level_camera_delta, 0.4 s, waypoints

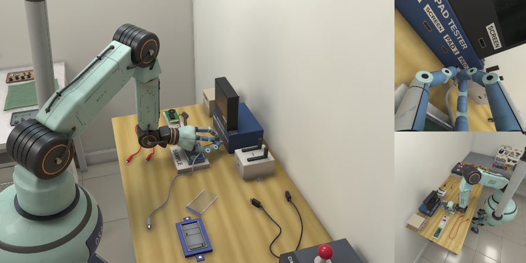R 46 868 1171, 93 30 22, 34 -46 -82, 9, tips 0 -15 146, 6 3 143, -10 12 146. Base. Camera 920, -1 58 82, 100 3 0

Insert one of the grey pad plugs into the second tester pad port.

R502509501507501488491t500509496i496498498m508490495 B500500500
